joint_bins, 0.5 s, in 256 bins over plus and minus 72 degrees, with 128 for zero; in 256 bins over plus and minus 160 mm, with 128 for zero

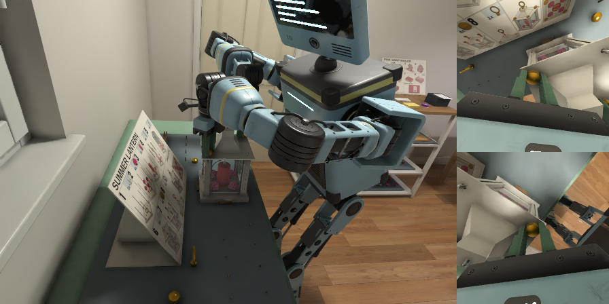R joints 131 23 -94 124 -71 83 -27, 322 -49 1074, 0 0 -100, -81 -59 0, 24. L joints 118 20 -87 94 98 -96 30, 473 55 1075, 0 0 -100, -70 -71 0, 25. Torso joints 461. Base. Camera 668 771 1514, -30 -81 -51, -95 30 8

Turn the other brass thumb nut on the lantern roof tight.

139 126 117 128 133 117 230 35 125 128 132 127 126 125 22 35 128 128 128 128
